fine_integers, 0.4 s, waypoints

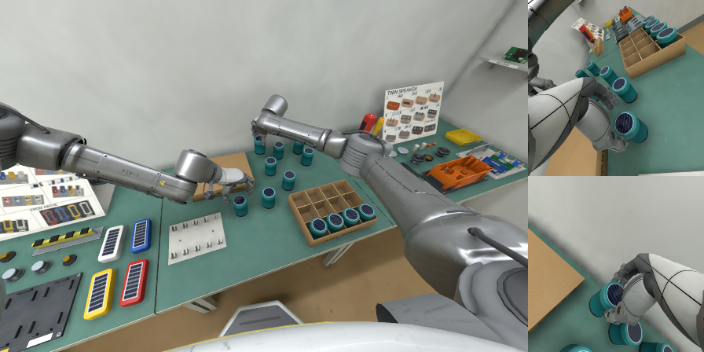R 836 -85 135, 1 0 -100, 95 32 1, 49, tips 13 17 134, 26 82 136, 7 83 135, -11 44 66. L 534 30 110, 0 0 -100, -43 90 0, 67, tips 12 -9 134, 25 -92 136, 7 -93 136, -11 -44 71. Base. Camera 136 -10 652, 66 -9 -74, -14 -99 0
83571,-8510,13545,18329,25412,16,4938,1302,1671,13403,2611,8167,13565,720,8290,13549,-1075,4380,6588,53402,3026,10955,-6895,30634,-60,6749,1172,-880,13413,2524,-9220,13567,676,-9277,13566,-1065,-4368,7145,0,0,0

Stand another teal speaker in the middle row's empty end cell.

78083,-13929,18106,17057,26357,-53,3508,1393,3446,13167,2496,7262,13427,696,7414,13351,-1077,4534,6097,53377,3008,10963,-6966,30600,-65,6787,1167,-914,13414,2574,-9157,13568,672,-9328,13567,-1063,-4368,7155,6,24,-5
